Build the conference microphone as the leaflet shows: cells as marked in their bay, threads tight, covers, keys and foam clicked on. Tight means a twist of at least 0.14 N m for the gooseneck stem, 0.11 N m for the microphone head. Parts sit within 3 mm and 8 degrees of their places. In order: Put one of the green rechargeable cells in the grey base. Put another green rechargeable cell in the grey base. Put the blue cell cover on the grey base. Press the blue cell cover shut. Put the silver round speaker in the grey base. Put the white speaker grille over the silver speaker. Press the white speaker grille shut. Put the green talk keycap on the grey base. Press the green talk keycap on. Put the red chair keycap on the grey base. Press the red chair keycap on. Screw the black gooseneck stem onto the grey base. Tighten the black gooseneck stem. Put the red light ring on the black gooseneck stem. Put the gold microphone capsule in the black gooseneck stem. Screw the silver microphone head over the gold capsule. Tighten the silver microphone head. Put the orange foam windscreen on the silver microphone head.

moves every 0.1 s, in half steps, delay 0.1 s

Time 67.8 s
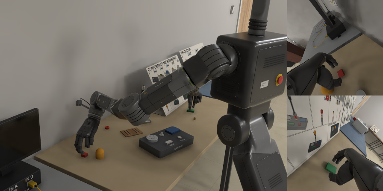C521 R582694717500600500536500593037t515521624i524574625m506573625r490540566l479539559e639603680 L444690577500600500542500591042t515482624i524425625m506425625r490460566l479461560e499624537

R501508498500494500500i500496500m500495500
Rt500503500i500496500m500495500
Rt500503500i500496500m500495500
Rt500503500i500496500m500495500
Rt500503500i500496500m500495500
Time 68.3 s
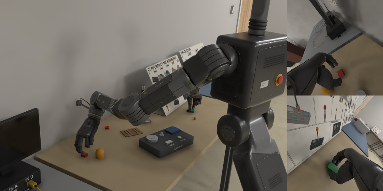C521 R582696717500600500533500594024t515526624i524566625m506564625r490540566l479539559e638605679 L444690577500600500542500591042t515482624i524425625m506425625r490460566l479461560e499624537

Rt500503500i500496500m500495500
Rt499499500i500496500m501500500
Ri500495500m500501500
R501488498t500506499i500499500m500497499
R501468496500498500500t502514497i499497499m499493498r500501498l500500498
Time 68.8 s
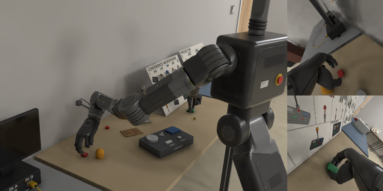C521 R582696717500600500533500594022t515525624i524562626m506563626r490540566l479539559e638605679 L444690577500600500542500591042t515482624i524425625m506425625r490460566l479461560e499624537

R493452477500490500500t502520495i499495497m500491496r500500497
R483442445500482500500t502517495i499493497l501500497
R472444411500476500500t501517495i499491497m500490496r500500497
R465448393500472500500l501500498
R460454383500470500500m499490496r499500497l500500498
